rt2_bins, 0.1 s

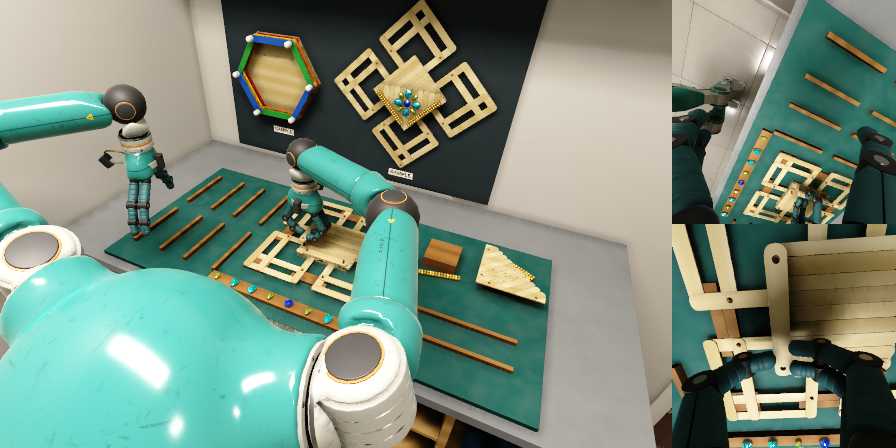R 580 64 849, 3 0 -100, -8 -100 0, 12, tips 0 -17 129, 12 12 131, -12 13 130. L 392 338 983, 1 0 -100, 94 33 1, 126, tips 0 88 138, 12 -86 139, -12 -87 139. Base. Camera -162 -289 1507, 75 28 -60, 36 -93 2

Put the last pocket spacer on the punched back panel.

0 128 128 126 128 128 128 255 128 128 128 128 128 128 128 128 128 128 128 128 128 128 128 0 128 128 128 128 128 128 128 128 128 128 128 128
